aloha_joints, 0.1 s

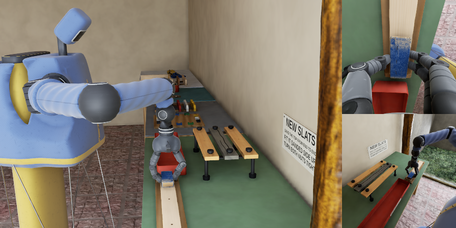R joints 99 46 -97 130 -85 4 -22, 573 -200 51, 0 1 -100, -96 -27 0, 40, tips 0 -30 175, 15 32 177, -15 32 177. Torso joints 599. Base. Camera 923 -1609 650, -22 95 -23, 97 22 -3
[1.725, 0.802, -1.699, 2.277, -1.487, 0.072, -0.377, 0.26, 0.000, -0.030, 0.175, 0.015, 0.032, 0.177, -0.015, 0.032, 0.177, 0.599, 0.000, 0.000, 0.000]

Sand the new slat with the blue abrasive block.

[1.707, 0.734, -1.692, 2.295, -1.481, 0.054, -0.291, 0.16, 0.000, 0.009, 0.157, 0.015, -0.001, 0.166, -0.015, 0.000, 0.165, 0.598, 0.000, 0.000, -0.002]
